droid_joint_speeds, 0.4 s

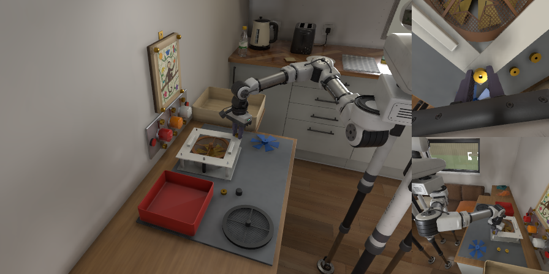R joints 66 105 -96 108 -78 80 159, 708 -103 98, 0 -1 -100, 87 -49 0, 23. Torso joints 584. Base. Camera 487 915 798, 29 -77 -57, -94 -34 0

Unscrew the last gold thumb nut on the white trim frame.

[0.01, -0.11, 0.08, 0.00, -0.08, 0.10, -1.93, 1.00, 0.000, 0.000, 0.000, 0.000]
